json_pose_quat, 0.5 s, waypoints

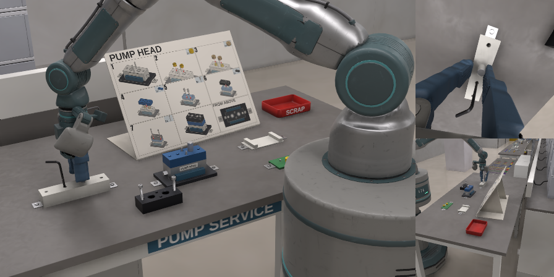R 451 509 53, 0 0 -100, -98 -21 0, 25. Base. Camera -852 577 675, 88 -26 -39, -29 -95 -3
{"arm": {"position": [0.451, 0.509, 0.053], "rotation": [0.001, -0.776, 0.630, 0.000], "gripper": 0.025}, "base": [0.000, 0.000, 0.000]}

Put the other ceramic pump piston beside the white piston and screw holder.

{"arm": {"position": [0.450, 0.509, 0.063]}}
